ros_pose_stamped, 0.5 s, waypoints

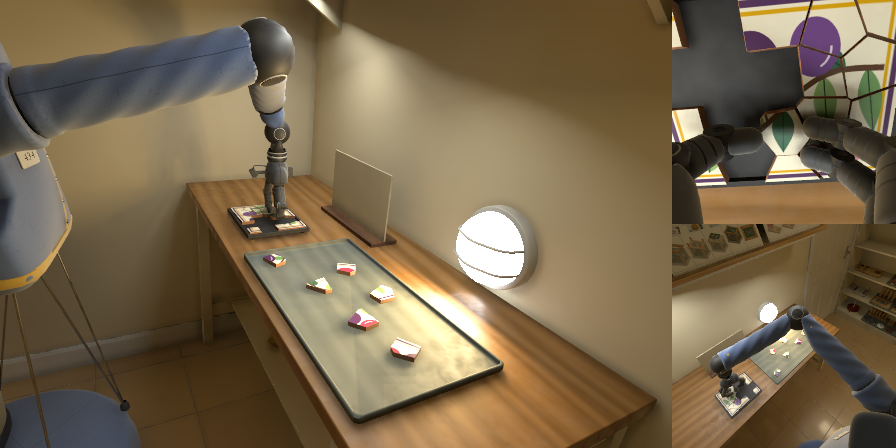R 724 211 27, 1 0 -100, -3 100 0, 35, tips 0 -31 159, 15 26 160, -15 27 160. Base. Camera 472 -1062 519, 32 87 -37, 95 -31 7
pose: {position: {x: 0.7242, y: 0.2111, z: 0.0270}, orientation: {x: -0.014, y: 1.000, z: -0.002, w: 0.003}}
gripper: {position: 0.0349}
thumb: {thumb_x: 0.0000, thumb_y: -0.0310, thumb_z: 0.1592}
index: {index_x: 0.0152, index_y: 0.0261, index_z: 0.1604}
middle: {middle_x: -0.0152, middle_y: 0.0266, middle_z: 0.1604}
base: {forward: 0.0000, left: 0.0000, turn_left: 0.000}

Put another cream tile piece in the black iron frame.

pose: {position: {x: 0.7252, y: 0.2130, z: 0.0278}, orientation: {x: -0.014, y: 1.000, z: -0.002, w: 0.003}}
gripper: {position: 0.0324}
thumb: {thumb_x: 0.0000, thumb_y: -0.0311, thumb_z: 0.1583}
index: {index_x: 0.0152, index_y: 0.0251, index_z: 0.1603}
middle: {middle_x: -0.0152, middle_y: 0.0256, middle_z: 0.1604}
